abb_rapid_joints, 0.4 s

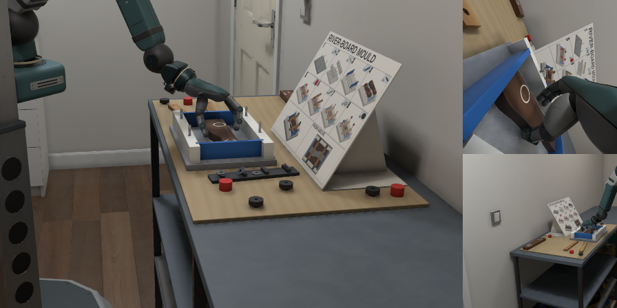R joints 76 37 117 -30 -34, 198 -579 919, -23 -45 -86, 64 -74 21, 61, tips 15 8 124, 21 85 126, 4 83 125. Torso joints 655. Base. Camera -1071 -1477 1405, 78 53 -34, 57 -82 2
MoveAbsJ [76.0,37.3,116.9,-29.9,-33.8], vmax, fine, tool0;
g_MoveTo 60.7;
Set_thumb [15.1,8.4,124.1];
Set_index [21.1,85.1,125.6];
Set_middle [3.9,83.1,125.4];
Set_torso [654.6];
Set_base [0.0,0.0,0.0];

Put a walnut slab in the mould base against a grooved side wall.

MoveAbsJ [76.3,39.6,119.0,-43.1,-25.0], vmax, fine, tool0;
g_MoveTo 51.1;
Set_thumb [15.1,16.6,124.2];
Set_index [21.1,80.1,125.6];
Set_middle [3.9,80.4,125.4];
